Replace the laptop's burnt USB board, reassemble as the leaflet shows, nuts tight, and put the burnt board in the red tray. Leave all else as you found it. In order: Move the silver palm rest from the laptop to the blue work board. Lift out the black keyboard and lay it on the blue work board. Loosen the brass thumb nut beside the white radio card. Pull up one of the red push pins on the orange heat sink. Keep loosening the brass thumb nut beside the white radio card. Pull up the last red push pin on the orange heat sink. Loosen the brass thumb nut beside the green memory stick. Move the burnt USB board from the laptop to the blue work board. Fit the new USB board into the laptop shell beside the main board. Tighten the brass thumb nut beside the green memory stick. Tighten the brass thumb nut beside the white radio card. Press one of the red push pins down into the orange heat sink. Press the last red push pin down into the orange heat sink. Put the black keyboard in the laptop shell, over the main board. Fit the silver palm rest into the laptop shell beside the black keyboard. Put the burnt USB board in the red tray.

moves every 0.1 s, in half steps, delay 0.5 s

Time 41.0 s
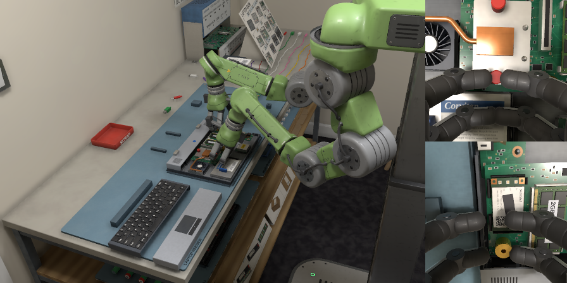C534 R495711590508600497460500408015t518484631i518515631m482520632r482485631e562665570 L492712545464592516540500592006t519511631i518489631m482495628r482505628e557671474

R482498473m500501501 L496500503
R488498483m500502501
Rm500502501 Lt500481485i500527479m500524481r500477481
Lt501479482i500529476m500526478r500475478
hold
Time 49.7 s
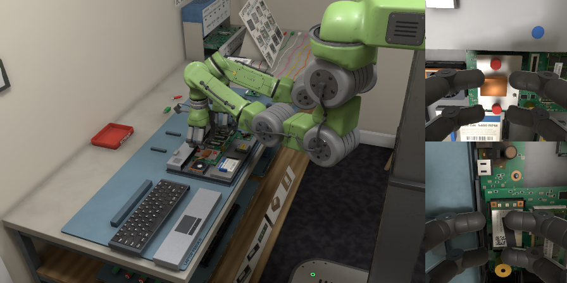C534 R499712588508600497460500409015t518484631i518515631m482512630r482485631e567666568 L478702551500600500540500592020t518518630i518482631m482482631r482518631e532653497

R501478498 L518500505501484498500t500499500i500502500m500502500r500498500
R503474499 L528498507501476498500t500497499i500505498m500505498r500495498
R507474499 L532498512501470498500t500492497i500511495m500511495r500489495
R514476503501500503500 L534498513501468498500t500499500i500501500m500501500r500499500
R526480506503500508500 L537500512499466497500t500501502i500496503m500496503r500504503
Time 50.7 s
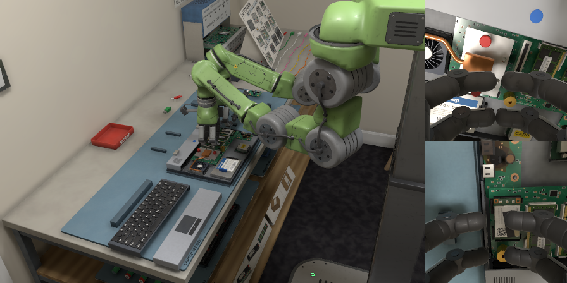C534 R501705588506600497460500409015t518484631i518515631m482515631r482485631e567663568 L486702554501600501514499599006t518513628i518491627m482491627r482509627e535655497

R546490514505500512500 L534498513501468498500e509516505
R539492511504500509500 L530498511501470498500
R529492508505500507500 L523500507499476497500
R520492505504500504500 L517498506499484497500
R513498502501500503500 L512500504501492498500
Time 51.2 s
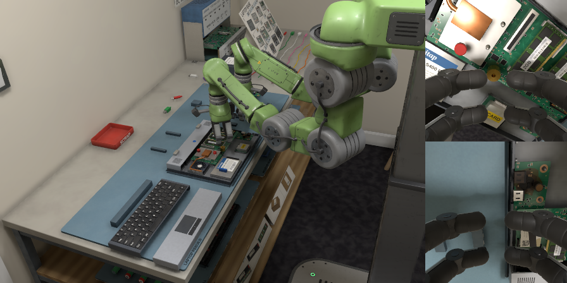C534 R514701593492600503460500409015t518484631i518515631m482515631r482485631e583668565 L496703558504600501481500598015t518516631i518485631m482485631r482515630e539658498

hold
hold
hold
L502512496
L502526496500498500500
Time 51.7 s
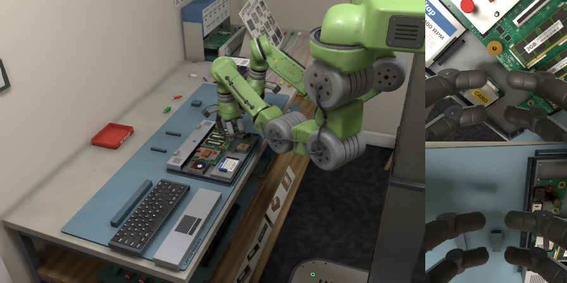C534 R522699596484599507460500408015t518484631i518515631m482515631r482485631e593672561 L502703561505600502460500591015t518516631i518484631m482485631r482516630e541660498

L501532498
L500530500
L501526498
L503520495
L504510484
L502502474
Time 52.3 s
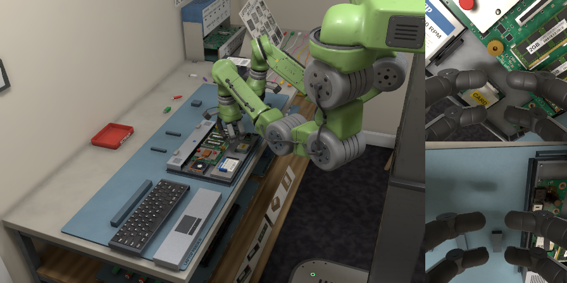C534 R522699596484598507460500408015t518484631i518515631m482515631r482485631e594672561 L503706561505600502459500591015t518516631i518484631m482485631r482516630e541662498

L493498479
L484500487
L476500486499500502500t500499499
L471500481
L474502489t500495498
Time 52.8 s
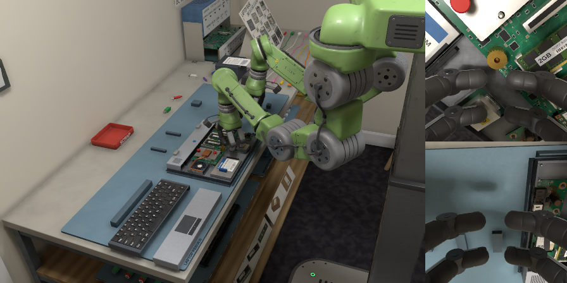C534 R522699596484599507460500408015t518484631i518515631m482515631r482485631e594672561 L503712560505600502459500591015t518516631i518484631m482485631r482516630e542666496

L483502503t500494498
L492500516t501496498
L497496523t500500499
L510498521t500501500
R502500501 L518498518i500505498
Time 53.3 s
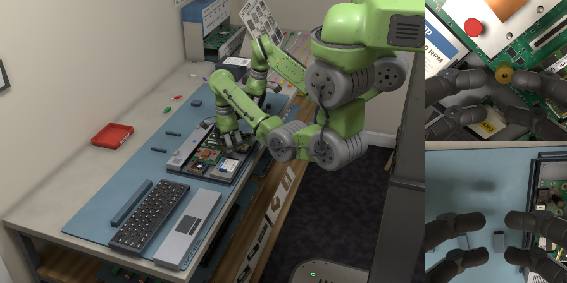C534 R522699596484598507460500409015t518484631i518515631m482515631r482485631e594672561 L499711557504600502459500591019t518519632i518484631m482485631r482516630e541666495

L522500518t500501501i500506498
L520498519i500509497
L520498505
L520498488i500510496
L515500474i500507497
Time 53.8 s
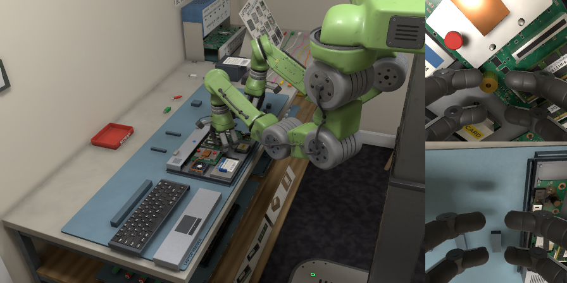C534 R522699595484598507460500408015t518484631i518515631m482515631r482485631e594672561 L497712560504600502458500591019t518515630i518480632m482485631r482516630e539665498

L506498470i500500501
L495498475i500497501
L485498486i500496502
L478500486
L469502482
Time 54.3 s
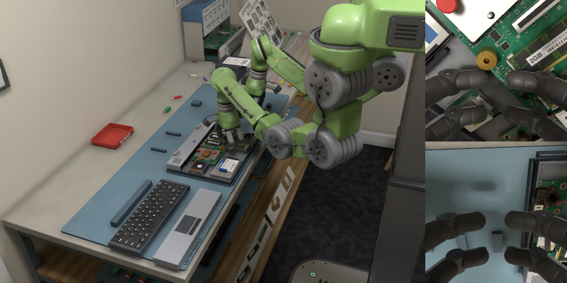C534 R522699596484599507460500408015t518484631i518515631m482515631r482485631e594672561 L502712562504600502459500591014t518516631i518486630m482485631r482516630e541666498

L472504488t500495498
L481502502
L490500515t500495498
L497498523t500499499
L509498522t500501500
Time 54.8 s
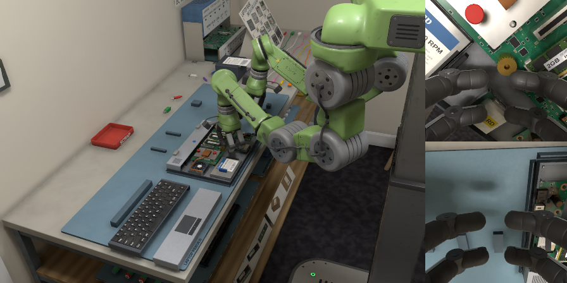C534 R523699596484598507460500409015t518484631i518515631m482515631r482485631e594672561 L501711558505600502460500591018t518519632i518485630m482485631r482516630e542666495

L518498518i500505498
L522500518
L521498520i500508497
L520498505i500510496
L520498488i500510496
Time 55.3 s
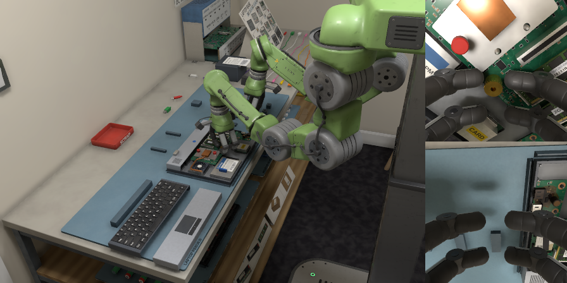C534 R522699595484598507460500408015t518484631i518515631m482515631r482485631e594672561 L496712559505600502458500591017t518514630i518481632m482485631r482516630e539665498

L515498474i500507497
L506498470i500499500
L494500477i500497501
L484500487i500496502
L478500486
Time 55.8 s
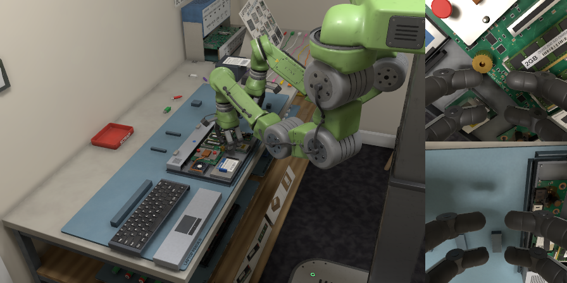C534 R522699596484598507460500408015t518484631i518515631m482515631r482485631e594672561 L501712563504600502458500591017t518515630i518483631m482485631r482516630e540665499

L471502481
L472504488
L480502503t501494498
L490500515
L498496521t500499500
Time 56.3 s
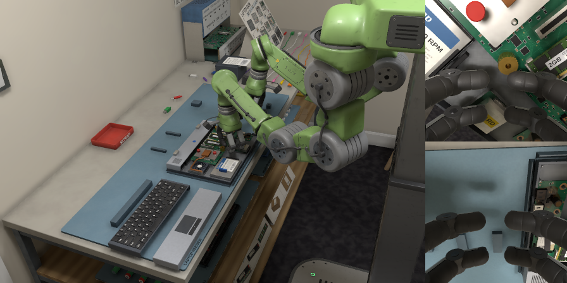C534 R522699596484598507460500409015t518484631i518515631m482515631r482485631e594672561 L502712558505600503459500591015t518517631i518486630m482485631r482516630e542666495

L510498521
L518500518i500505498
L521500520t500501500
L520498519i500508497
L520496505i500510496
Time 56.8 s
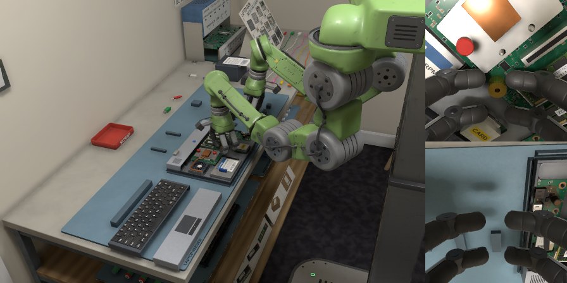C534 R522699595484599507460500408015t518484631i518515631m482515631r482485631e594672561 L496712558505600502459500591016t519514630i518482632m482485631r482516630e539665497

L520498488i500510496
L515500474i500507497
L506498470i500500501
L494498477i500497501
L486500488i500496502
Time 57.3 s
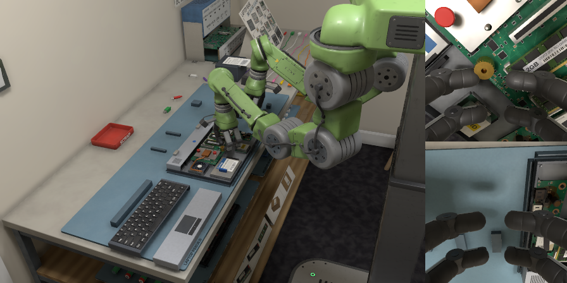C534 R522699595484598507460500408015t518484631i518515631m482515631r482485631e594672561 L500712563505600502458500591021t518515630i518479633m482485631r482516630e540665499

L486502493
L488502494
hold
Lt500497499
Lt500496499
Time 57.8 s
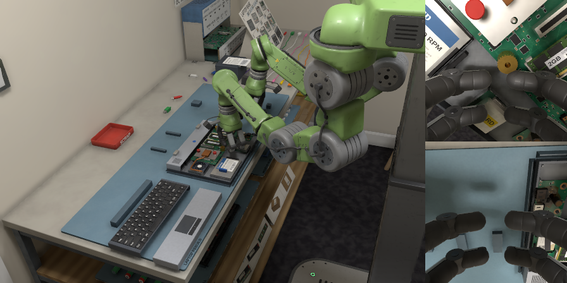C534 R522699596484598507460500409015t518484631i518515631m482515631r482485631e594672561 L503712558505600503459499591013t518516631i518487630m482485631r482516630e542666495

L502502492t500495499
L494502486
L485502481t500494498
L480504490t500493497
L485504504t500491497
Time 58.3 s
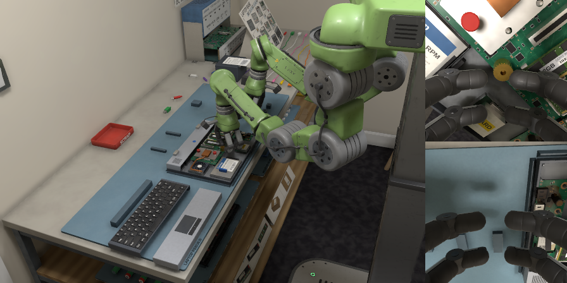C534 R522699596484599507460500408015t518484631i518515631m482515631r482485631e594672561 L500712558504600502459500591018t518518631i518485631m482485631r482516630e542666495

L490502515t500493497
L496498521
L508498520t500503501
L518498518t500504501i500504498
L521498520i500505498
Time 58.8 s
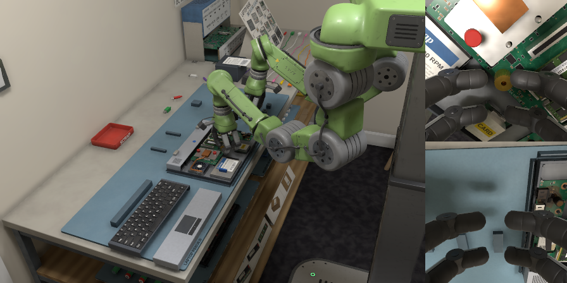C534 R522699596484598507460500408015t518484631i518515631m482515631r482485631e594672561 L498712557504600502459500591017t518518632i518485631m482485631r482516630e540666495

L520498519t500502501i500508497
L520498505i500510496
L520498488i500510495
L515500474i500507497
L507500468i500500501
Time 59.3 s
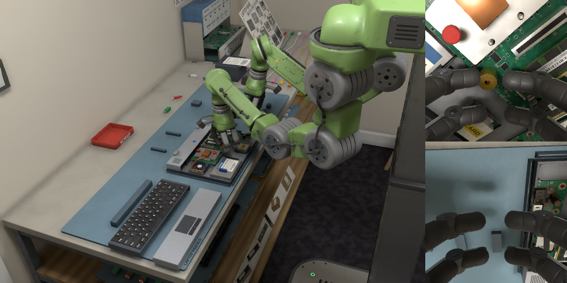C534 R522699595484598507460500408015t518484631i518515631m482515631r482485631e594672561 L498712561505600502458500591019t518513630i518479633m482485631r482516630e539665498

L495498475i500497502
L484498487
L475500487t500499499
L469502482
L472502488
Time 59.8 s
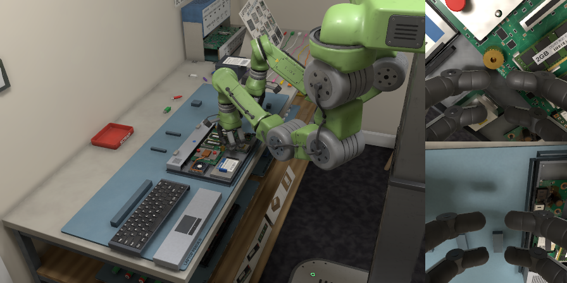C534 R522699596484599507460500408015t518484631i518515631m482515631r482485631e594672561 L503712561504600502459500591012t518515631i518488628m482485631r482516630e542666496

L483502503t501494497
L492498516t501495497
L497496523t500499499
L509498522t500501501
L518500518
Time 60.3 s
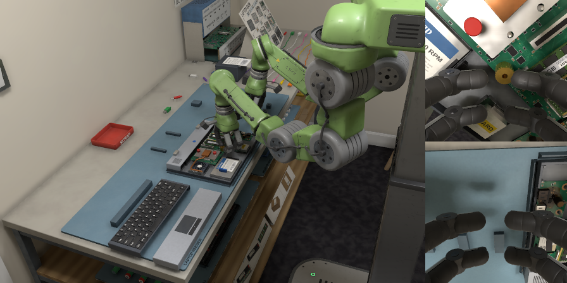C534 R522699596484598507460499409015t518484631i518515631m482515631r482485631e594672561 L499712557504600502459500591019t518520633i518485630m482485631r482516630e541666495

L522500518t500501501i500506498
L521498520i500508497
L520498505i500510496
L520498488i500510496
L514498473i500507497
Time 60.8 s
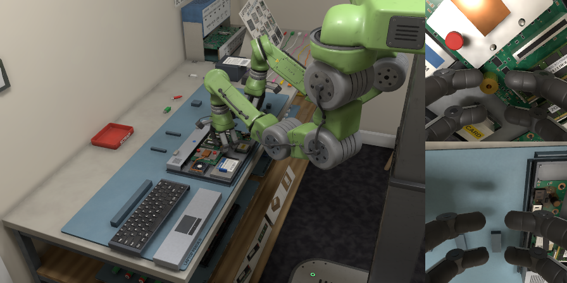C534 R522699595484598507460500408015t518484631i518515631m482515631r482485631e594672561 L497712560504600502458500591019t519515630i518480632m482485631r482516630e539665498

L506498470i500500501
L495500475i500497502
L485500486i500496502
L476500486
L469502482
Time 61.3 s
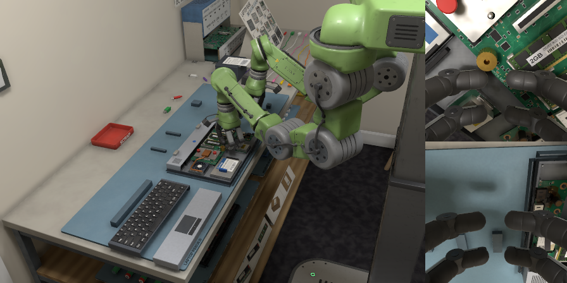C534 R522699596484599507460500408015t518484631i518515631m482515631r482485631e594672561 L502712562504600502459500591013t519515631i518486629m482485631r482516630e541666498

L470504489t500495498
L481502502t500494497
L490498515t500495497
L497496523t500499500
L509498522t500501501
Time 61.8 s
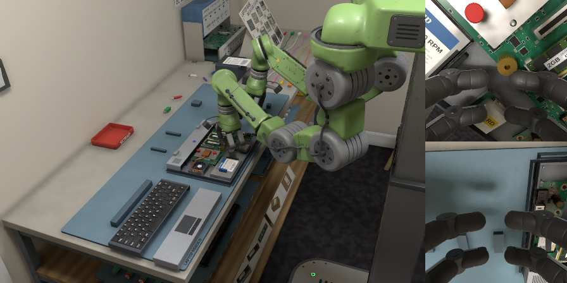C534 R523699596484598507460500409015t518484631i518515631m482515631r482485631e594672561 L501711558505600503460500592018t518519632i518485631m482485631r482516630e542666495

L520500519i500505498
L522500518
L520498519i500508497
L520498505i500510496
L520498488i500510496
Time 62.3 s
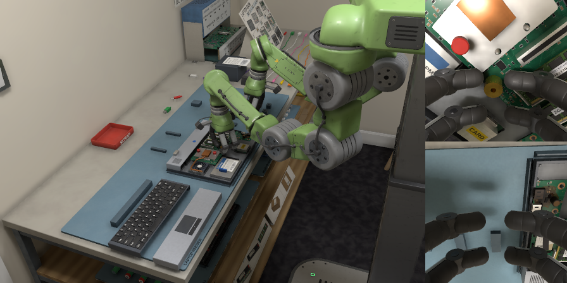C534 R522699595484598507460500408015t518484631i518515631m482515631r482485631e594672561 L496712559505600502458500591017t518514629i518481632m482485631r482516630e539665498

L515498474i500507497
L506498470i500499500
L494500477i500497501
L484500487i500496502
L476500486
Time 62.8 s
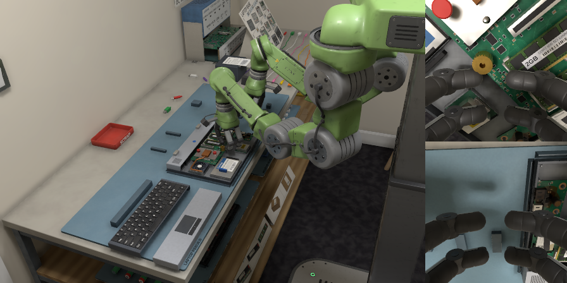C534 R522699596484598507460500408015t518484631i518515631m482515631r482485631e594672561 L501712563505600502458500591016t518515631i518483631m482485631r482516630e540666499

L470502480
L472504488t500496498
L480502503t500494497
L490498515t500495497
L498496521t500499499
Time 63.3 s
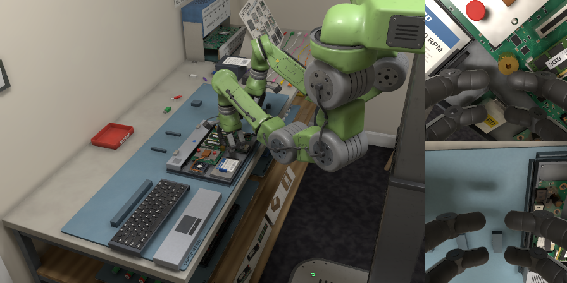C534 R522699596484598507460500409015t518484631i518515631m482515631r482485631e594672561 L502712558505600503459500591015t518517631i518486630m482485631r482516630e542667495

L509498522t500501501
L518498518i500504498
L515500510i500506498
Li500508497
Li500510496
